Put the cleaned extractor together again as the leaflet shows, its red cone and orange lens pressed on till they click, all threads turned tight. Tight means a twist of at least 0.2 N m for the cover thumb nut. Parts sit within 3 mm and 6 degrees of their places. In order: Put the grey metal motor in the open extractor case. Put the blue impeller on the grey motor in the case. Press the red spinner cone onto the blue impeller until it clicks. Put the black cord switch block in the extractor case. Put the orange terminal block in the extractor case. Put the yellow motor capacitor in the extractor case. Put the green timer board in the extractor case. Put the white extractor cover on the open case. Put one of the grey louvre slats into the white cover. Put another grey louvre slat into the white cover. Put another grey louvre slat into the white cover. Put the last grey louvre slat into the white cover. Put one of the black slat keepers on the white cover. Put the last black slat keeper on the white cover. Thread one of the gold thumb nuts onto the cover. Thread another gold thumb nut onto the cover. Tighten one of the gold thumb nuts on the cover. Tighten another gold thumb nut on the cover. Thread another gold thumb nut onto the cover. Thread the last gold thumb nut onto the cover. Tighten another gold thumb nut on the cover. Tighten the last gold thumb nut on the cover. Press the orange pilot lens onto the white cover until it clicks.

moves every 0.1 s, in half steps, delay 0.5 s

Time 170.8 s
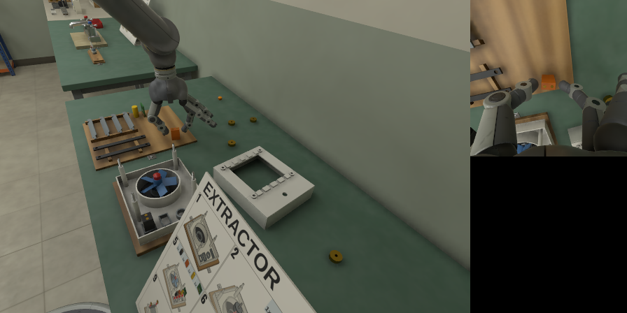C539 R458615429504600501596496527039t500468676i530625657m500530678r470625657e408484367

Rt500502499i500499501m500495498
Rt500503498i500494505m500494497r500496503
R500490500i500493506r500495505
R500472500i500492506m500495498r500494505
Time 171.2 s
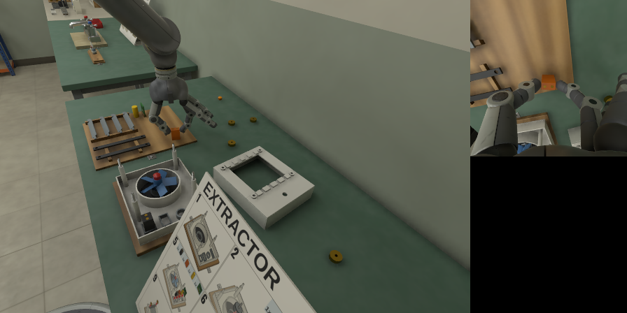C539 R458615429504600501596496527027t500474676i530625657m500524678r470625657e409484367

R500446498t500503499i500493506m500496499r500492506
R500422498i500493505r500494505
R501406494500502500500r500495504
R502400484500506500500i500498502r500496503
